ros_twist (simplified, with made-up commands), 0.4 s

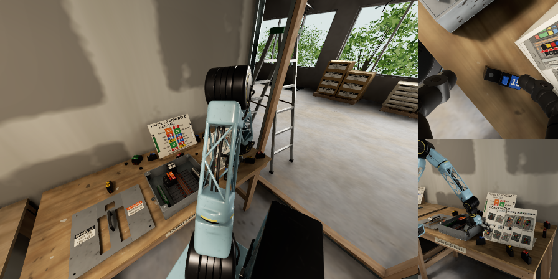R 250 -515 108, 31 8 -95, 49 -87 9, 86, tips 0 -56 176, 30 125 157, 0 53 178, -30 125 156. Base. Camera -12 129 835, 44 -70 -56, -84 -54 0

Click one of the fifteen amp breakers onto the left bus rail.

twist: {linear: {x: -0.015, y: -0.074, z: -0.031}, angular: {x: 0.03, y: -0.06, z: -0.52}}
gripper: {position: 0.086}
thumb: {thumb_x: 0.000, thumb_y: 0.000, thumb_z: 0.000}
index: {index_x: 0.000, index_y: 0.000, index_z: 0.000}
middle: {middle_x: 0.000, middle_y: 0.000, middle_z: 0.000}
ring: {ring_x: 0.000, ring_y: 0.000, ring_z: 0.000}
cmd_vel: {linear: {x: 0.000, y: 0.000}, angular: {z: 0.000}}
